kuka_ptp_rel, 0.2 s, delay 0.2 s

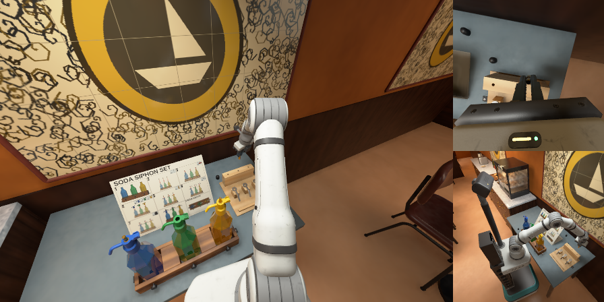R joints 17 47 86 16 35 -53, 703 -160 912, 25 9 -96, 40 -92 2, 9. Torso joints 538. Base. Camera 5 126 1578, 73 -21 -65, -28 -96 0

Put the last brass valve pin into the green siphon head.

PTP_REL {A1 -2.07, A2 -6.13, A3 7.02, A4 -0.28, A5 -1.27, A6 2.10}
GRIP(6.0)
